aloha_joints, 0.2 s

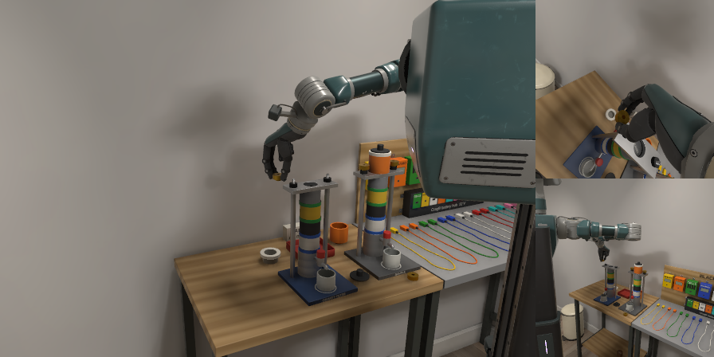R joints 94 101 -110 137 -139 72 -97, 371 -382 310, -1 1 -100, 80 -60 -1, 20, tips 15 30 124, 24 64 125, 6 65 125, -10 43 56, -22 42 51. Torso joints 857. Base. Camera 169 578 595, 22 -93 -29, -97 -23 -1
[1.644, 1.756, -1.916, 2.383, -2.423, 1.260, -1.695, 0.21, 0.015, 0.030, 0.124, 0.024, 0.064, 0.125, 0.006, 0.065, 0.125, -0.010, 0.043, 0.056, -0.022, 0.042, 0.051, 0.857, 0.000, 0.000, 0.000]

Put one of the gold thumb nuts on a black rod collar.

[1.668, 1.947, -1.860, 2.338, -2.271, 1.063, -2.125, 0.06, 0.018, 0.056, 0.114, 0.022, 0.049, 0.120, 0.006, 0.053, 0.119, -0.010, 0.043, 0.056, -0.022, 0.042, 0.050, 0.857, 0.000, 0.000, 0.000]
